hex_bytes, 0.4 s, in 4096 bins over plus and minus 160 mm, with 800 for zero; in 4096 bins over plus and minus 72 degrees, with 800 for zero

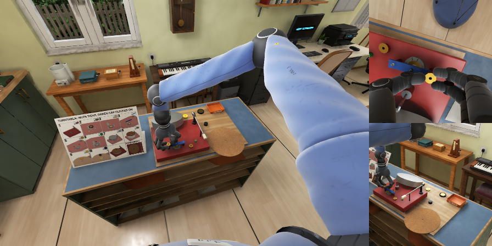R -94 720 513, 4 100 3, -87 5 -48, 13, tips 0 -22 158, 15 14 160, -15 13 159. Base. Head -7 46. Camera 1671, 0 72 69, 100 0 0

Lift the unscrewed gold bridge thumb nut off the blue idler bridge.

8087FB8038027FD34DFFF800800800800800800800800800800800800800800
